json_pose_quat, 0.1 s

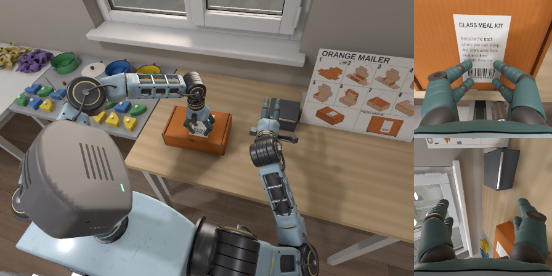R 545 -260 179, 91 2 -42, -42 -1 -91, 112, tips 18 -66 131, 19 66 131, -19 66 131, -19 -66 131. L 515 -11 93, 1 0 -100, 2 -100 0, 34, tips 19 25 131, 19 -26 131, -19 -25 131, -19 26 131. Base. Camera -9 -245 821, 54 22 -81, 28 -96 -7
{"right": {"position": [0.545, -0.260, 0.179], "rotation": [0.384, -0.602, 0.591, -0.374], "gripper": 0.112, "thumb": [0.018, -0.066, 0.131], "index": [0.019, 0.066, 0.131], "middle": [-0.019, 0.066, 0.131], "ring": [-0.019, -0.066, 0.131]}, "left": {"position": [0.515, -0.011, 0.093], "rotation": [0.000, -1.000, -0.009, -0.003], "gripper": 0.034, "thumb": [0.019, 0.025, 0.131], "index": [0.019, -0.026, 0.131], "middle": [-0.019, -0.025, 0.131], "ring": [-0.019, 0.026, 0.131]}, "base": [0.000, 0.000, 0.000]}

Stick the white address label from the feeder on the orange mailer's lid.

{"right": {"rotation": [0.384, -0.602, 0.592, -0.374], "thumb": [0.018, -0.066, 0.132]}, "left": {"position": [0.516, -0.011, 0.091], "rotation": [0.001, -1.000, -0.009, 0.000], "gripper": 0.035, "thumb": [0.019, 0.025, 0.132], "index": [0.019, -0.025, 0.131], "middle": [-0.019, -0.026, 0.131], "ring": [-0.019, 0.026, 0.132]}}
